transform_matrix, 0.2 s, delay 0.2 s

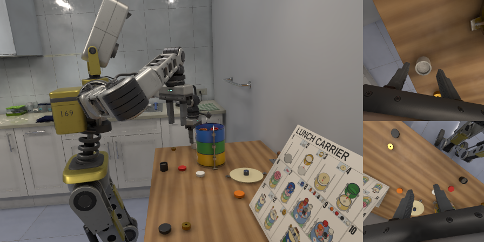R 309 -281 277, 0 0 -100, -59 80 0, 43. L 491 174 52, 0 0 -100, -67 -74 0, 59. Base. Camera 138 -1103 481, 21 95 -24, 97 -23 -6
right matrix: -0.805 -0.593 -0.001 0.309 -0.593 0.805 0.003 -0.281 -0.001 0.003 -1.000 0.277; gripper: 0.043
left matrix: 0.743 -0.669 0.004 0.491 -0.669 -0.743 -0.002 0.174 0.004 -0.002 -1.000 0.052; gripper: 0.059
base: 0.000 0.000 0.000

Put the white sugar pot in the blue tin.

right matrix: -0.805 -0.593 -0.001 0.310 -0.593 0.805 0.003 -0.280 -0.001 0.003 -1.000 0.276
left matrix: 0.743 -0.670 0.005 0.491 -0.670 -0.743 -0.001 0.174 0.004 -0.002 -1.000 0.039
